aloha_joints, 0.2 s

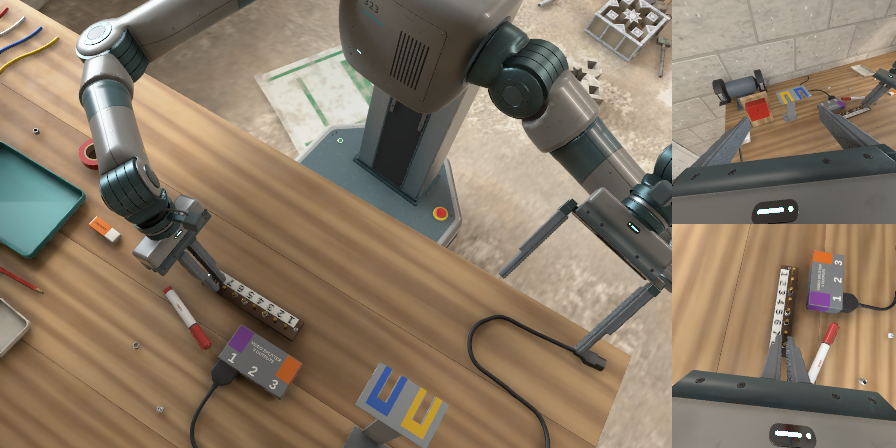R joints 75 24 -67 89 -88 82 145, 639 10 32, -6 48 -87, 99 12 0, 9. L joints 9 69 55 140 -90 96 31, 431 463 312, 87 -15 -48, -14 -99 4, 128. Torso joints 605. Base. Camera 828 334 1079, -37 -20 -91, -62 78 8
[0.165, 1.211, 0.958, 2.438, -1.577, 1.669, 0.547, 1.00, 1.306, 0.418, -1.174, 1.560, -1.532, 1.426, 2.527, 0.07, 0.605, 0.000, 0.000, 0.000]

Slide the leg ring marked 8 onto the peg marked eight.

[0.165, 1.211, 0.958, 2.438, -1.577, 1.670, 0.547, 1.00, 1.302, 0.418, -1.176, 1.561, -1.535, 1.423, 2.526, 0.00, 0.605, 0.000, 0.000, 0.000]
